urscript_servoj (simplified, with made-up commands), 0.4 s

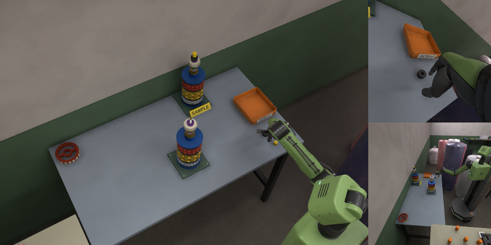R joints 18 30 103 -97 50, 522 -402 56, 0 -2 -100, 59 -81 1, 27, tips 15 18 124, 15 76 125, 6 43 74, -10 40 66. Torso joints 583. Base. Camera 41 610 1590, 43 -40 -81, -66 -75 2
servoj([0.3103, 0.5261, 1.7930, -1.6989, 0.8764])
rq_move(183)
set_thumb([0.015, 0.018, 0.124])
set_index([0.015, 0.076, 0.125])
set_middle([0.006, 0.043, 0.074])
set_ring([-0.010, 0.040, 0.066])
set_torso([0.583])
set_base([0.000, 0.000, 0.0000])

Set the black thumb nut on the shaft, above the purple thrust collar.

servoj([0.3645, 0.5195, 1.6879, -1.6399, 0.8506])
rq_move(184)
set_middle([0.006, 0.043, 0.075])
set_ring([-0.010, 0.040, 0.065])
set_base([0.000, 0.000, 0.0001])
